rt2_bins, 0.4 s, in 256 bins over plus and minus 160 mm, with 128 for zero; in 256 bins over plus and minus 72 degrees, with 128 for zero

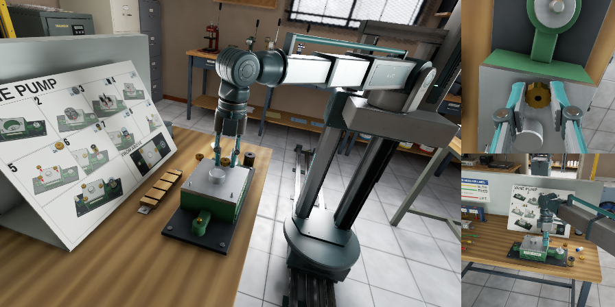R 594 -500 95, 0 0 -100, -24 97 0, 24. Base. Camera 1087 -390 411, -85 -17 -51, -26 96 12

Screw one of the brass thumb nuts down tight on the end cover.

0 128 128 128 127 128 79 161 128 128 128
